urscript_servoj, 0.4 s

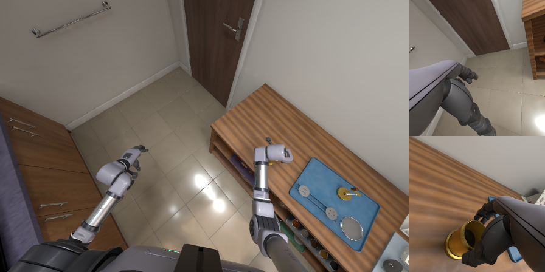R joints 6 2 83 -33 -79 75, 462 -383 93, -1 1 -100, 32 -95 -1, 70, tips 15 4 125, 24 89 125, 5 89 125, -11 40 65, -27 38 59. L joints -35 34 121 13 -46 23, 315 384 117, 0 0 -100, -100 0 0, 96, tips 15 12 123, 26 -105 124, 5 -106 125, -16 -106 122, -40 -102 103. Torso joints 580. Base. Camera 215 9 888, 36 6 -93, 16 -99 0
servoj([0.1116, 0.0377, 1.4562, -0.5758, -1.3847, 1.3005]) # right
rq_move(69) # right
set_thumb([0.015, 0.004, 0.125]) # right
set_index([0.024, 0.089, 0.125]) # right
set_middle([0.005, 0.089, 0.125]) # right
set_ring([-0.011, 0.040, 0.065]) # right
set_little([-0.027, 0.038, 0.059]) # right
servoj([-0.6186, 0.5857, 2.1041, 0.2342, -0.8041, 0.4005]) # left
rq_move(0) # left
set_thumb([0.015, 0.012, 0.123]) # left
set_index([0.026, -0.105, 0.124]) # left
set_middle([0.005, -0.106, 0.125]) # left
set_ring([-0.016, -0.106, 0.122]) # left
set_little([-0.040, -0.102, 0.103]) # left
set_torso([0.580])
set_base([0.000, 0.000, 0.0000])

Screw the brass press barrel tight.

servoj([-0.0555, 0.2099, 1.6604, -0.0823, -1.0246, 0.4919]) # right
rq_move(68) # right
set_thumb([0.015, 0.003, 0.125]) # right
set_ring([-0.012, 0.040, 0.065]) # right
servoj([-0.6177, 0.5828, 2.1035, 0.2323, -0.8042, 0.3987]) # left
